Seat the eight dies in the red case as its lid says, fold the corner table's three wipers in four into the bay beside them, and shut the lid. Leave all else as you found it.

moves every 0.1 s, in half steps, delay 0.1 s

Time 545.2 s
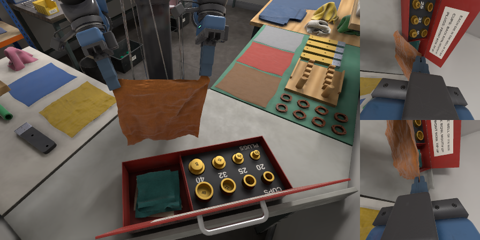C550 R455577338532577445516439423002e418578433 L512577350491577437515438423002e519581450

hold
hold
hold
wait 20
R500512497 L500512497
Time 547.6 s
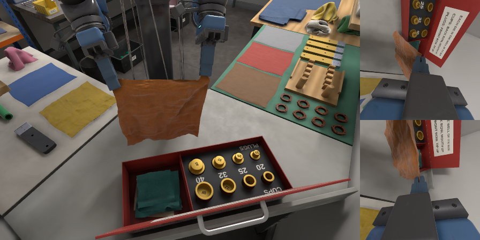C550 R455577338532577445516439423002e418578433 L512577350491577437515438423002e519581450

R501526496 L501526496
R500534494 L501534493
R500536494 L501536493
R500540494 L501538493
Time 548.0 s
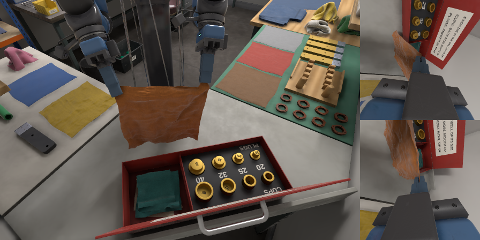C550 R455583337532577445516439423002e418579435 L512583349491577437515438423002e519581453

R500538497 L500538497
R498534510501500501500 L500534511503500500500
R497530525504500501500 L498530527
R495524538506500500500 L495524538504500501500
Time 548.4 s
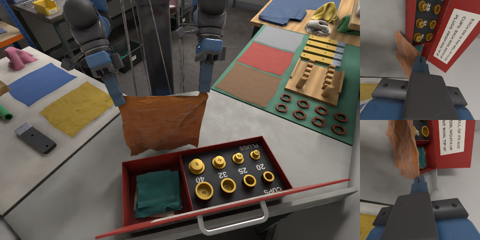C550 R455591338532578446516439422002e417580439 L512591349491578438515439422002e519581457

R492518547506500500500 L494518545506500500500
R492516549504500501500 L494516548506500500500
R494516548504500501500 L494516548504500501500
R494516545504500501500 L492516547504500501500
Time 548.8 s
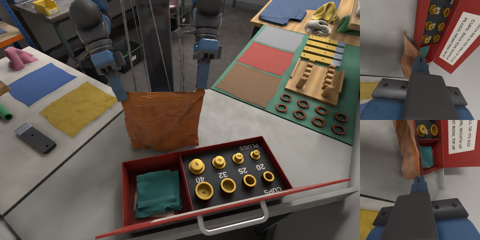C550 R454596348531580449516442420002e415581447 L511595359490580440516442420002e519582466

R494518545504498501500 L494518545506500500500
R494522545506498503500 L494522545506500500500
R494524545507500501500 L494524545507498501500
R492524544506500500500 L495524544
